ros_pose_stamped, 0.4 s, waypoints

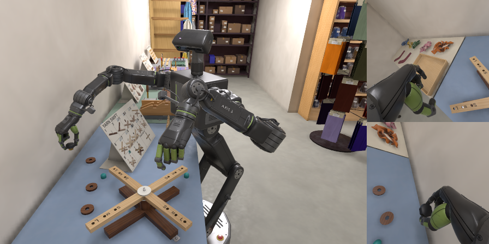R 646 -115 223, 0 1 -100, 97 26 0, 20, tips 17 22 124, 16 68 126, 6 45 63, -10 43 56, -22 41 51. L 442 437 373, 0 0 -100, -90 -43 0, 38, tips 15 -11 114, 15 -83 115, 6 -43 74, -10 -40 66, -21 -39 59. Base. Camera 737 938 772, -51 -75 -42, -83 56 1
right_pose: {position: {x: 0.6458, y: -0.1155, z: 0.2228}, orientation: {x: -0.607, y: -0.794, z: -0.003, w: 0.002}}
right_gripper: {position: 0.0200}
right_thumb: {thumb_x: 0.0166, thumb_y: 0.0218, thumb_z: 0.1245}
right_index: {index_x: 0.0157, index_y: 0.0683, index_z: 0.1257}
right_middle: {middle_x: 0.0064, middle_y: 0.0454, middle_z: 0.0625}
right_ring: {ring_x: -0.0103, ring_y: 0.0430, ring_z: 0.0556}
right_little: {little_x: -0.0217, little_y: 0.0413, little_z: 0.0508}
left_pose: {position: {x: 0.4420, y: 0.4370, z: 0.3734}, orientation: {x: 0.846, y: -0.533, z: 0.001, w: 0.002}}
left_gripper: {position: 0.0375}
left_thumb: {thumb_x: 0.0150, thumb_y: -0.0107, thumb_z: 0.1139}
left_index: {index_x: 0.0149, index_y: -0.0831, index_z: 0.1150}
left_middle: {middle_x: 0.0061, middle_y: -0.0434, middle_z: 0.0739}
left_ring: {ring_x: -0.0099, ring_y: -0.0404, ring_z: 0.0660}
left_little: {little_x: -0.0212, little_y: -0.0393, little_z: 0.0595}
base: {forward: 0.0000, left: 0.0000, turn_left: 0.000}

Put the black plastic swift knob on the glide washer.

right_pose: {position: {x: 0.6456, y: -0.1169, z: 0.2230}, orientation: {x: -0.607, y: -0.794, z: -0.003, w: 0.003}}
right_gripper: {position: 0.0049}
right_thumb: {thumb_x: 0.0176, thumb_y: 0.0405, thumb_z: 0.1197}
right_index: {index_x: 0.0179, index_y: 0.0501, index_z: 0.1206}
right_middle: {middle_x: 0.0064, middle_y: 0.0446, middle_z: 0.0630}
right_ring: {ring_x: -0.0105, ring_y: 0.0433, ring_z: 0.0554}
right_little: {little_x: -0.0213, little_y: 0.0413, little_z: 0.0508}
left_pose: {position: {x: 0.4416, y: 0.4353, z: 0.3743}, orientation: {x: 0.846, y: -0.533, z: 0.002, w: 0.002}}
left_gripper: {position: 0.0381}
left_thumb: {thumb_x: 0.0147, thumb_y: -0.0109, thumb_z: 0.1139}
left_index: {index_x: 0.0149, index_y: -0.0830, index_z: 0.1155}
left_middle: {middle_x: 0.0061, middle_y: -0.0433, middle_z: 0.0733}
left_ring: {ring_x: -0.0099, ring_y: -0.0396, ring_z: 0.0662}
left_little: {little_x: -0.0210, little_y: -0.0394, little_z: 0.0595}
base: {forward: -0.0191, left: 0.0365, turn_left: -0.007}
